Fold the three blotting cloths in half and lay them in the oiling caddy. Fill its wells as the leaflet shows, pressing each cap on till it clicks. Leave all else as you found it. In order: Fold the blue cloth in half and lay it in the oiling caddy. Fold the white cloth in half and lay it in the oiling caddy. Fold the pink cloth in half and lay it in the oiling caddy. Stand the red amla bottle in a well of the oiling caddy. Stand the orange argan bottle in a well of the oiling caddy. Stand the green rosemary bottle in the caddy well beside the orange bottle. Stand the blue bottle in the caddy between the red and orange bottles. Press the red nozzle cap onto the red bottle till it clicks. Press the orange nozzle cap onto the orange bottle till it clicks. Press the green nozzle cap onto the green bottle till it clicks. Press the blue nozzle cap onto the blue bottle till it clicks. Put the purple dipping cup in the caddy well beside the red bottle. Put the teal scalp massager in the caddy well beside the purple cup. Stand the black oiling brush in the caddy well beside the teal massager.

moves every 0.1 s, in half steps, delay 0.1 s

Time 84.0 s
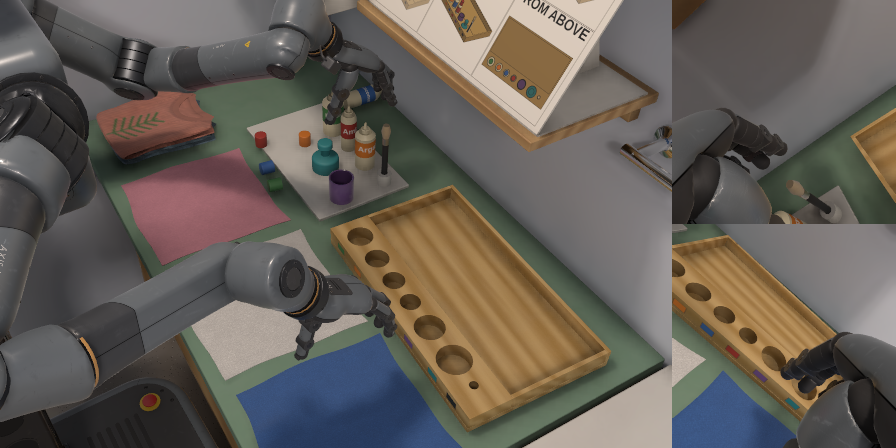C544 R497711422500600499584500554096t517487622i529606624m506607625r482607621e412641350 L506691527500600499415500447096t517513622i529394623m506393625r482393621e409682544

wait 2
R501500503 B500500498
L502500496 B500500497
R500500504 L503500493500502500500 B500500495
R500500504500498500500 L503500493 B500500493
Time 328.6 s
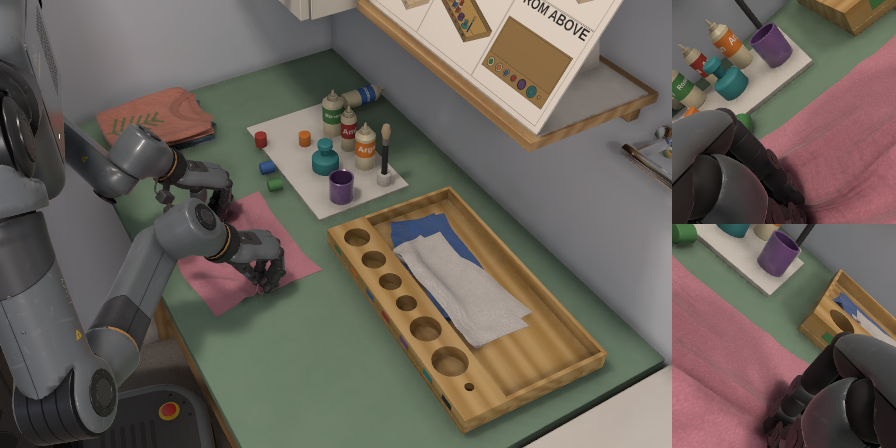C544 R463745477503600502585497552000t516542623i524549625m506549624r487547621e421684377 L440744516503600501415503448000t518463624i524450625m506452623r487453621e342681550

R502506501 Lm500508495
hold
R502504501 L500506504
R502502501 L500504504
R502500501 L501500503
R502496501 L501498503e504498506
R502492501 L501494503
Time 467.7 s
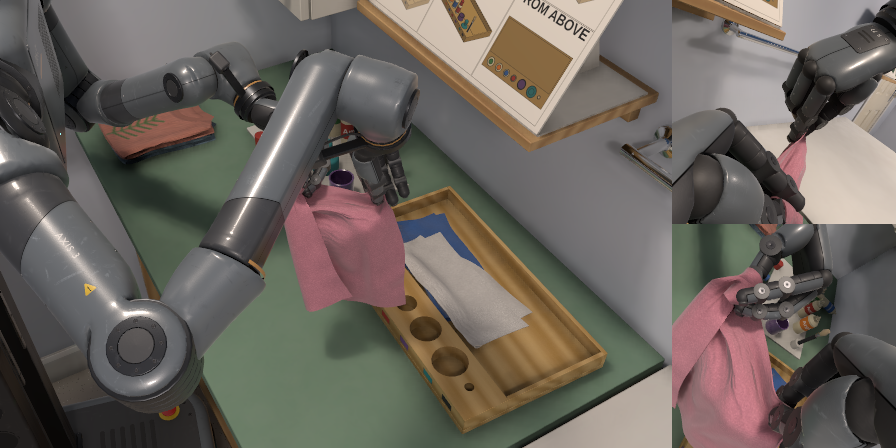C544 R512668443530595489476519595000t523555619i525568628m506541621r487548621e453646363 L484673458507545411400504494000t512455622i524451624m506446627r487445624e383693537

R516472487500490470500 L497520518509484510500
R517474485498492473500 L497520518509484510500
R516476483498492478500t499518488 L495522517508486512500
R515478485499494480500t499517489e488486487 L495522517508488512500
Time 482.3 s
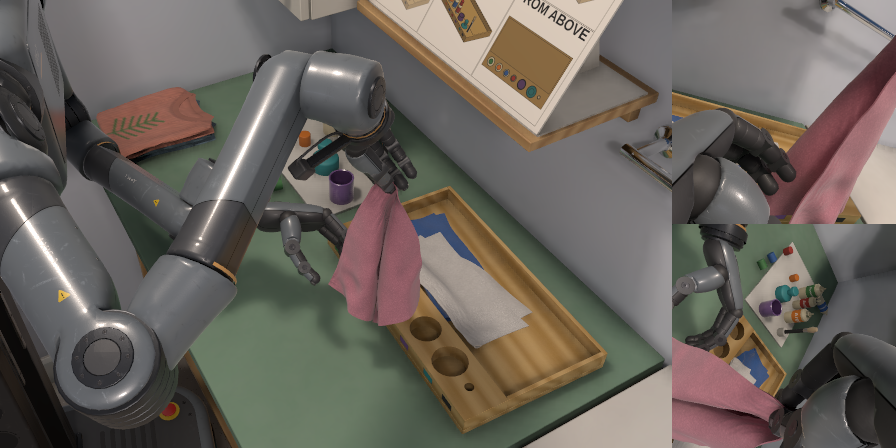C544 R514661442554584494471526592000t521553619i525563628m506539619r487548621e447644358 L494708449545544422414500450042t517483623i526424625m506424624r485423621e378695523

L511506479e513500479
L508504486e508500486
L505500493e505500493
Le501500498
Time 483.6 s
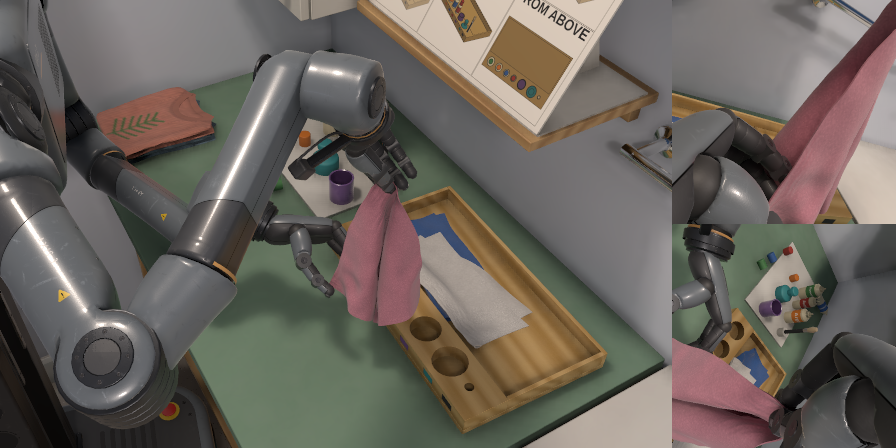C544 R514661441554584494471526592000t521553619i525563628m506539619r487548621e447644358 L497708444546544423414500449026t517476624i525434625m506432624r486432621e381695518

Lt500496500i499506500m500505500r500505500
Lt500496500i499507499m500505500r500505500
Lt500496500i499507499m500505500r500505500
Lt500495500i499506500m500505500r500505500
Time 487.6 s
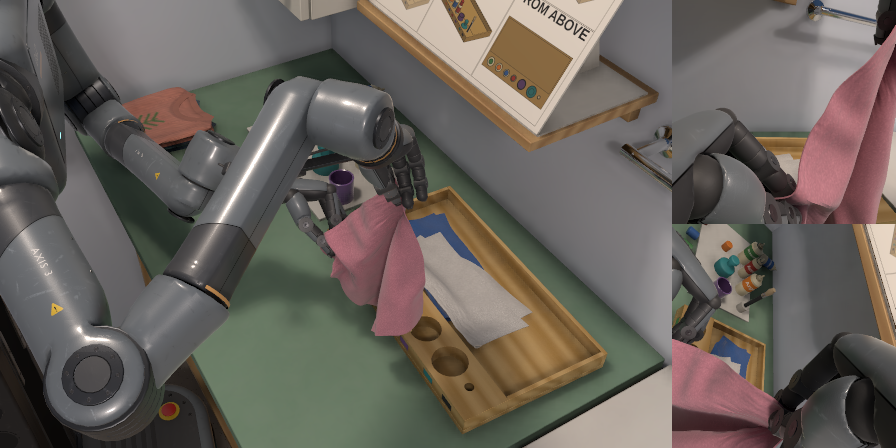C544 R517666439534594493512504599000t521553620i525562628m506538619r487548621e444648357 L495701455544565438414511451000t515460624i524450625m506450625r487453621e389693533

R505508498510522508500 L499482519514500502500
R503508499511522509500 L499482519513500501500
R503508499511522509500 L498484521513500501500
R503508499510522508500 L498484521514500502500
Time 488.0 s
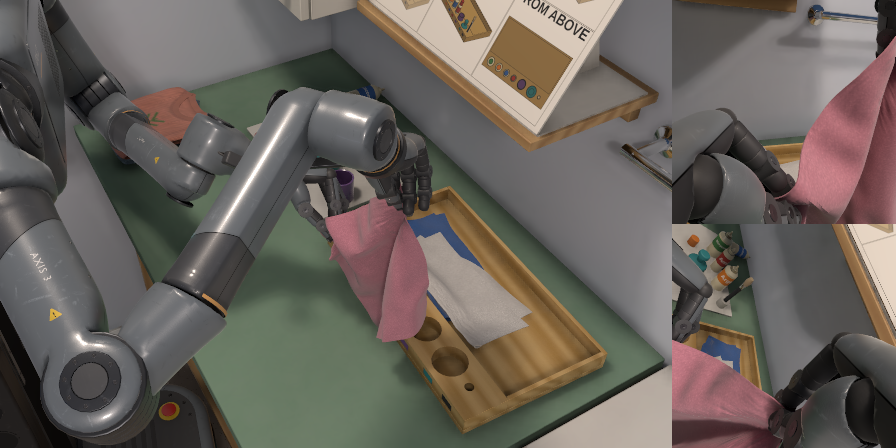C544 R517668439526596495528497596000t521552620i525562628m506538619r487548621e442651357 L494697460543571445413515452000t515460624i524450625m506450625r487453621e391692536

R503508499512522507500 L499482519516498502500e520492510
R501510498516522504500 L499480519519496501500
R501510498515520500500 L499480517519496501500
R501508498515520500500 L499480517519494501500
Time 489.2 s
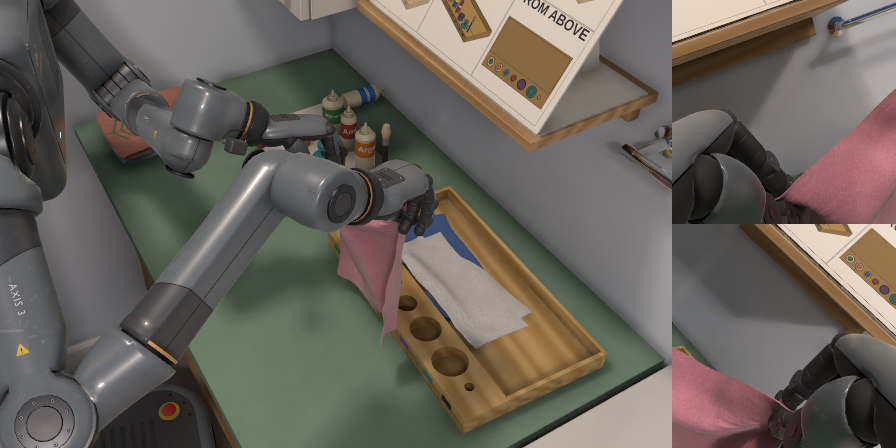C544 R518674439525595520568468566000t521552620i525561628m506538619r487548621e426666359 L494685474544588484417533455000t515460624i524451625m506450625r487453621e402688537

R500512500517520501500 L504478521519494501500
R500512500515520500500 L502478520519494501500
R500510500513518499500 L502480516517496501500
R498510499512514498500 L503484514514496502500
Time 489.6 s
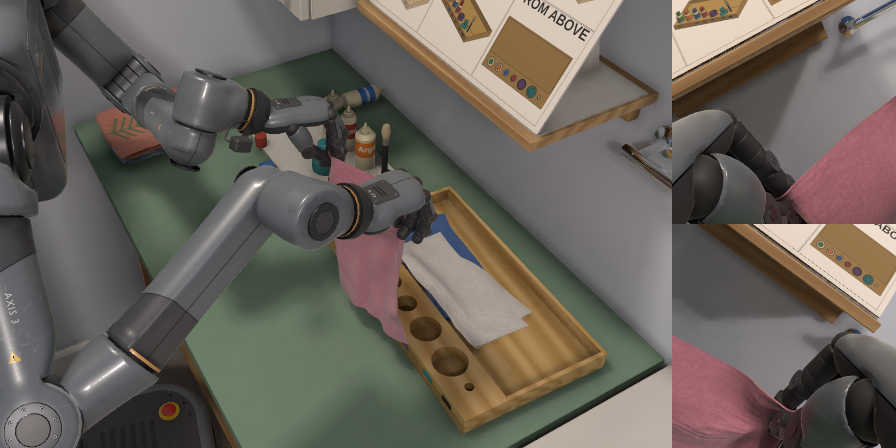C544 R518677439529592528577461550000t521552620i525561627m506538619r487548621e419674363 L495681479544590499419539457000t515460624i524451625m506450625r487453621e407685537

R498508499509510499500 L502488512511496500500
R500504500506508500500 L501492507506498500500
L501496503504500500500
R500502500502502501500
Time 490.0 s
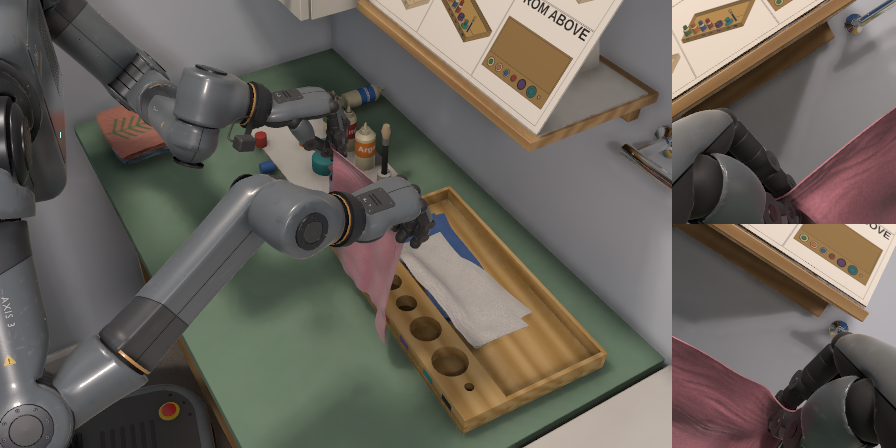C544 R518678439531590531580457542000t521551620i525561627m506538619r487548621e414678367 L496678481543590506419542459000t515460624i524451625m506450625r487453621e410684537

hold
hold
R500498500
hold
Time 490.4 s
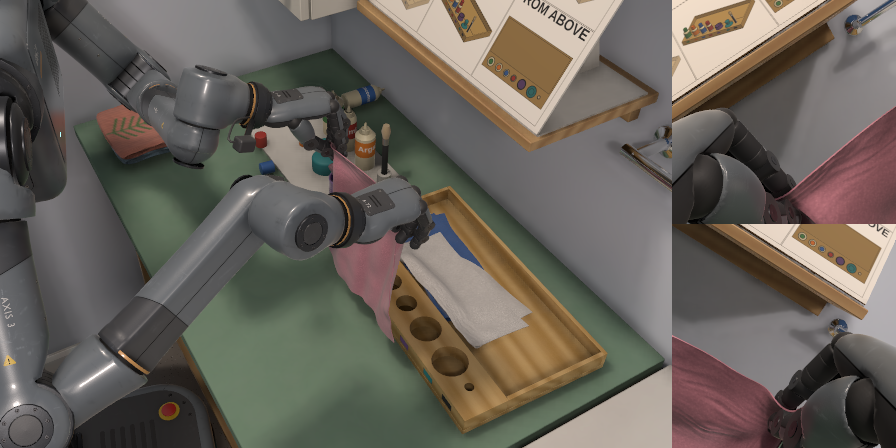C544 R518678439531590532581458541000t521551620i525561627m506538619r487548621e414679367 L496678481544590507419542459000t515460624i524451625m506450625r487453621e410684537

hold
hold
hold
hold
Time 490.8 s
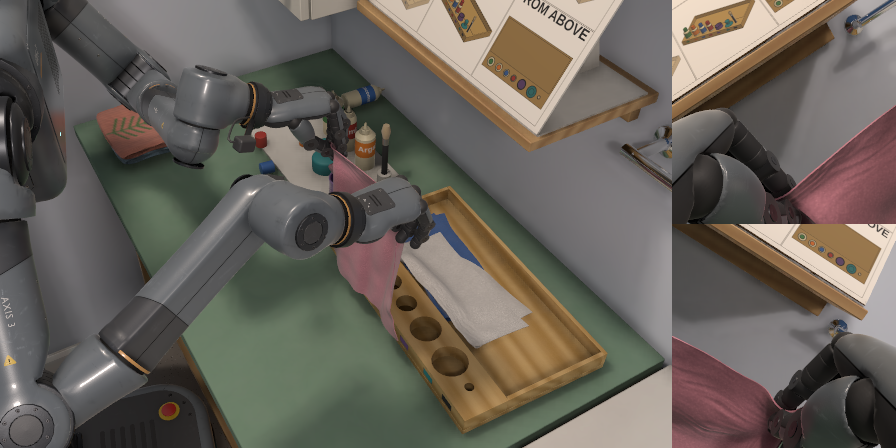C544 R518678439531590532581458541000t521551620i525561627m506538619r487548621e414678367 L496678481544590507419542459000t515460624i524451625m506450625r487453621e410684537

hold
hold
hold
hold
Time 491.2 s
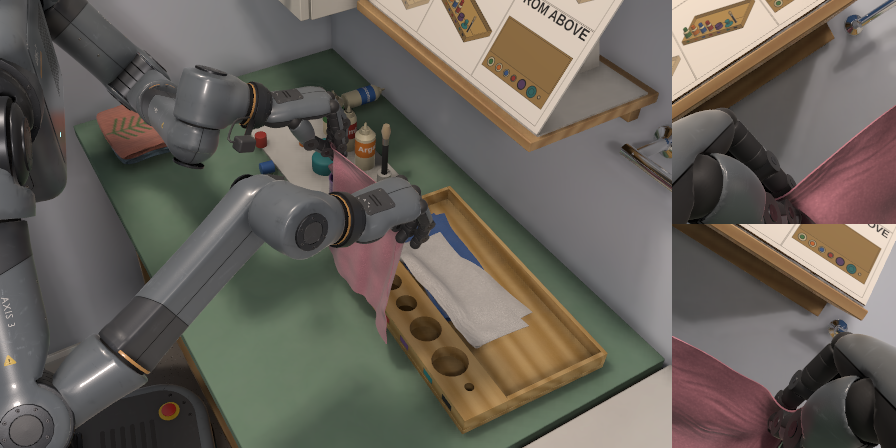C544 R518678439531590532581458541000t521551620i525561627m506538619r487548621e414678367 L496678481544590507419542459000t515460624i524451625m506450625r487453621e410684537

hold
hold
hold
hold
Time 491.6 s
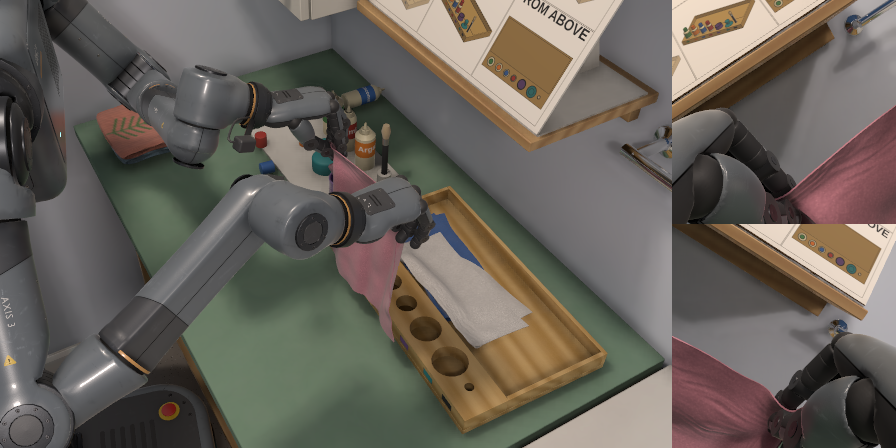C544 R518678439531590532581458541000t521551620i525561627m506538619r487548621e414678367 L496678481544590507419542459000t515460624i524451625m506450625r487453621e410684537

hold
hold
hold
hold
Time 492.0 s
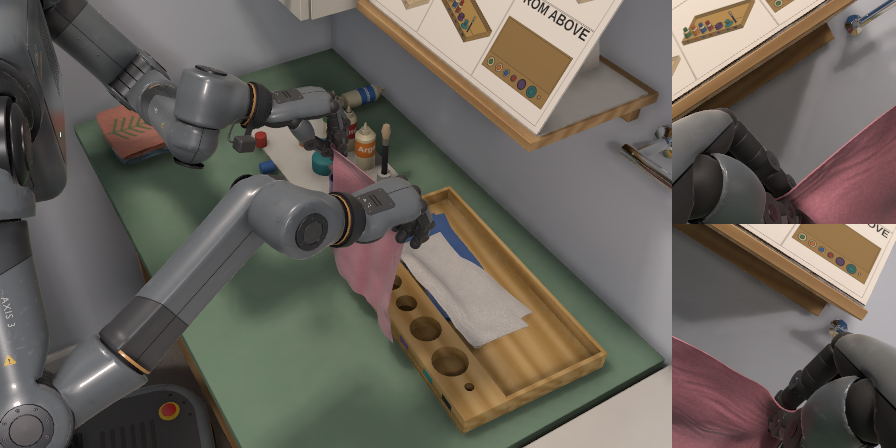C544 R518678439531590532581458541000t521551620i525561627m506538619r487548621e414678367 L496678481544590507419542459000t515460624i524451625m506450625r487453621e410684537

hold
hold
hold
hold
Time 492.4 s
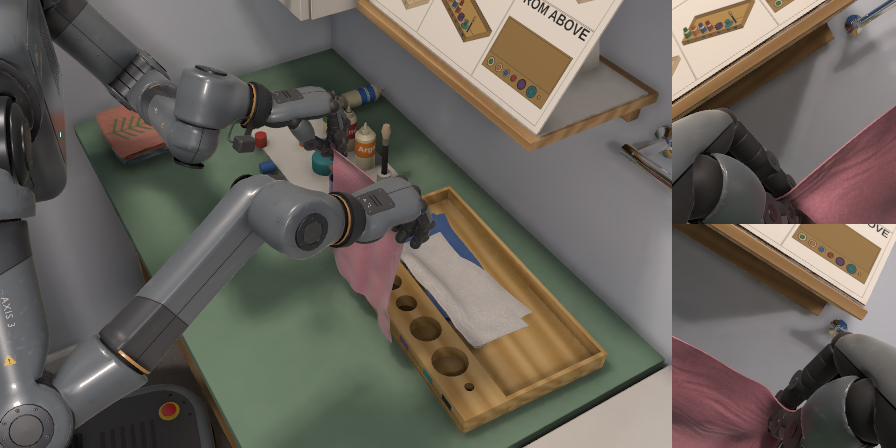C544 R518678439531590532581458541000t521551620i525561627m506538619r487548621e414678367 L496678481544590507419542459000t515460624i524451625m506450625r487453621e410684537

hold
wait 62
L501498503
R505500504 L505498504
R510500506 L508500506
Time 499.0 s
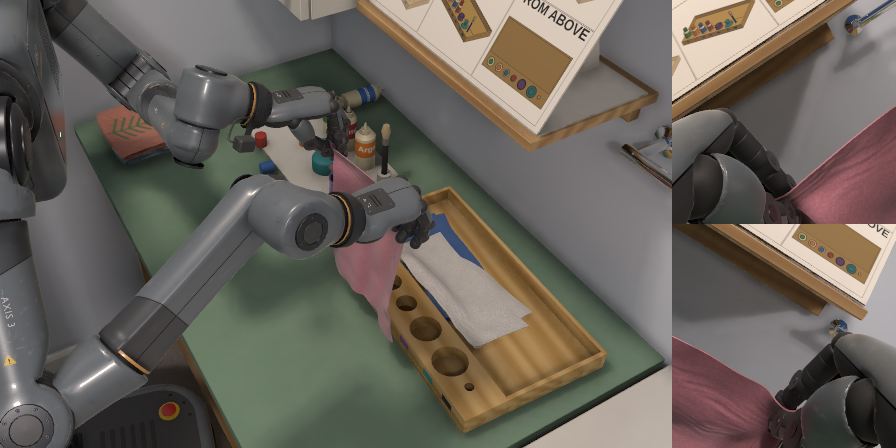C544 R518678439531590532581458541000t521551620i525561627m506538619r487548621e414678367 L496678481544590507419542459000t515460624i524451625m506450625r487453621e410684537

R518502509501500498500 L516502509
R523504512 L521502511501500498500
R527504513501500498500 L524504514
R531506515 L527506518501500498500e508492512
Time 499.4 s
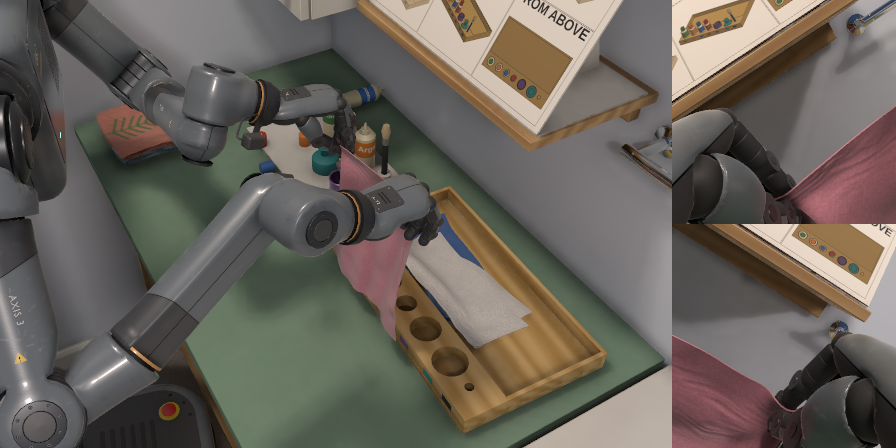C544 R522679441532589532580457541000t521551620i525561627m506538619r487548621e418679369 L499678483544589507420543459000t515460624i524451625m506450625r487453621e411683538

R532508517501500498500 L529506519e510490513
R532508517502500496500 L530506517501500498500
R533510516 L528508516501500498500
R531512515 L528510516502500496500
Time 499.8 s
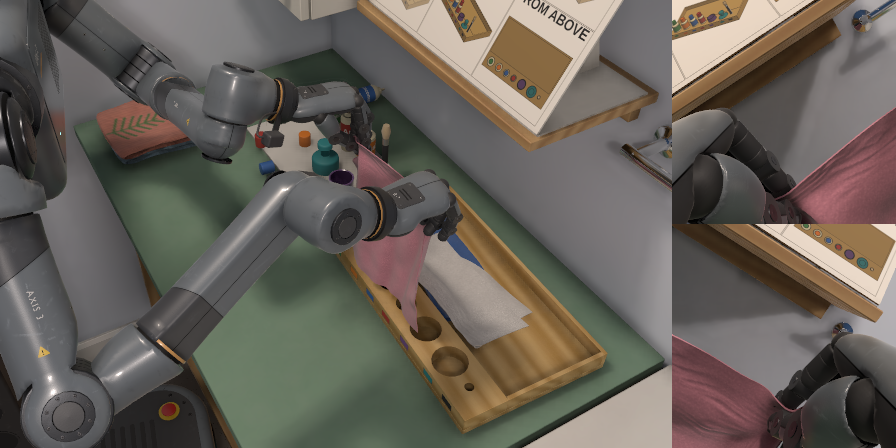C544 R529680445533589533580455541000t521551620i525561627m506538619r487548621e424680373 L506680487545589508420544459000t515460624i524451625m506450625r487453621e413682540

R528512516502502496500 L528512516
R528514516 L528514516502500496500
R527518513502500496500 L526518515502500496500
R527522513502500496500 L524520514502500496500
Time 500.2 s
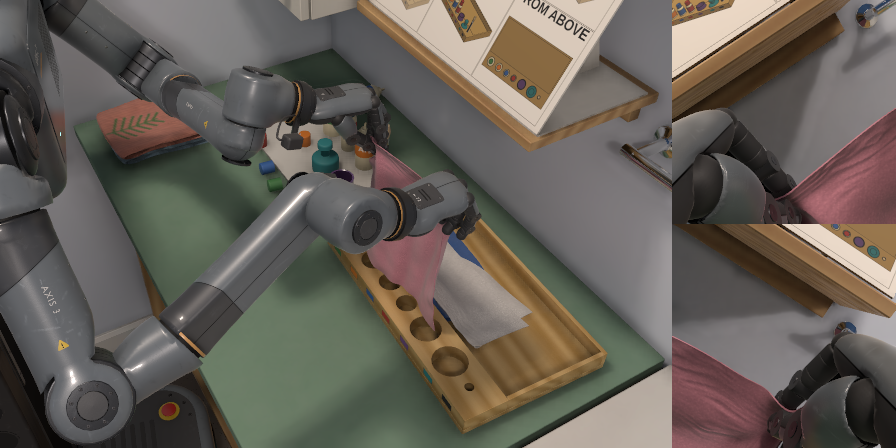C544 R536683448535588533579454540000t521551620i525561627m506538619r487548621e428681377 L512683490547588509421546460000t515460624i524451625m506450625r487453621e414681541

R527524513502500496500 L524524514502500496500
R525524513502500496500 L526524515502500496500
R524524514502500496500 L526522515502500496500e507492509
R526520515502500494500 L526520515502500496500
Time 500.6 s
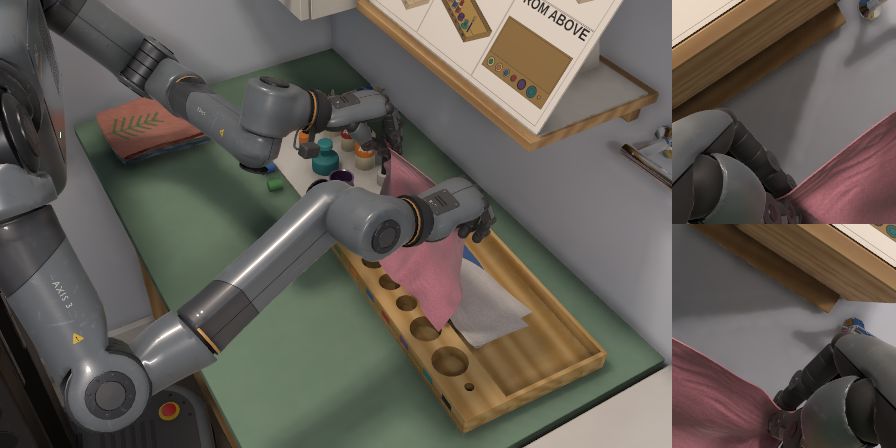C544 R542688451536587534578452540000t521551620i525560627m506537619r487548621e431682381 L518688493549587510422549460000t515460624i524451625m506450625r487453621e414680542

R529518514504502495500 L528520516502500494500
R529518514504502495500 L528516516502500494500
R529516514502500494500 L528516516502500494500
R527516513502500494500 L528516516502500494500
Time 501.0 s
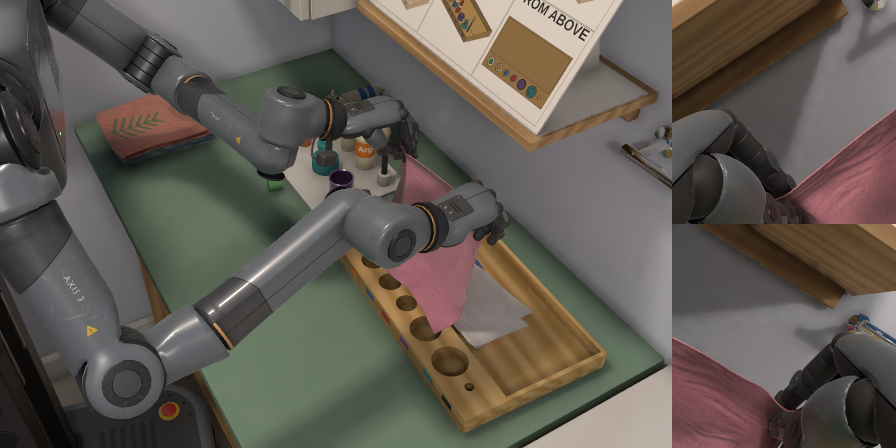C544 R548693454540585536576448539000t521551620i525560627m506537619r487548621e434683386 L524692496552585511424552461000t515460624i524451625m506450625r487453621e416678543

R528514516502500494500 L530514517502500494500
R528514516502500494500 L530512517502500494500
R524510514 L526510515
R520508510502500496500 L521508513502500496500
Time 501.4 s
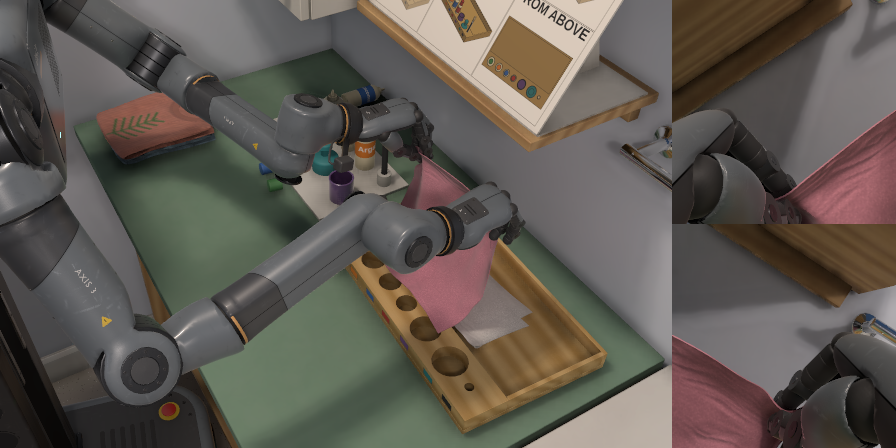C544 R555696458543582537574444538000t521551620i525560627m506537619r487548621e438683390 L531696500555582513426555462000t515460624i524451624m506450625r487453621e418677543

R517504507 L514506508
R511504505501502498500 L508504506501500498500
R506500502501502498500 L506500502
hold
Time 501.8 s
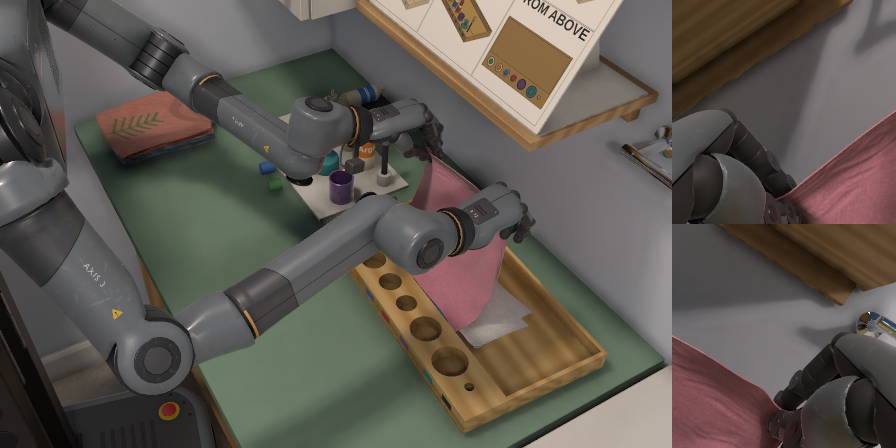C544 R559697460544581538573443538000t521551621i525560627m506537619r487548621e441682393 L535697502556581514427557463000t515460624i524451624m506450625r487453621e419676543

hold
hold
hold
hold
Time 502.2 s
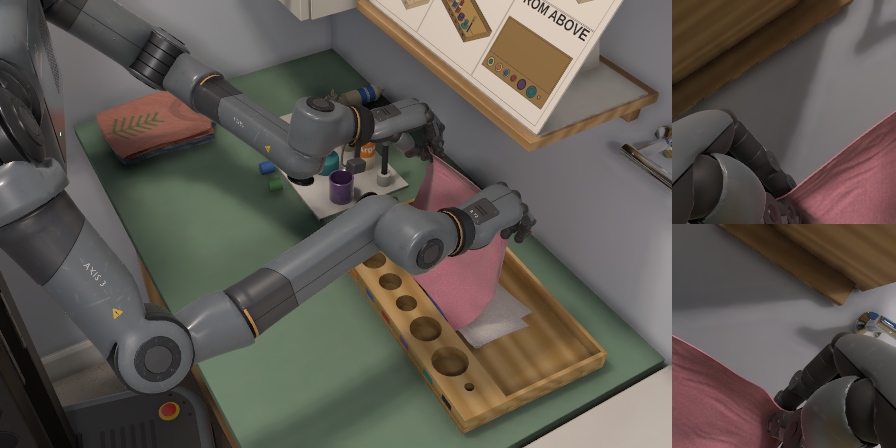C544 R559697460545581538573443537000t521551621i525560627m506537619r487548621e441683393 L536697502556581514427557463000t515460624i524451624m506450625r487453621e419676542

L499500502
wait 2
R502500501 L504500502501500498500
R506500502501500498500 L507500503
R508500506 L510498506501500498500
R510502506503500499500 L513500510501500498500
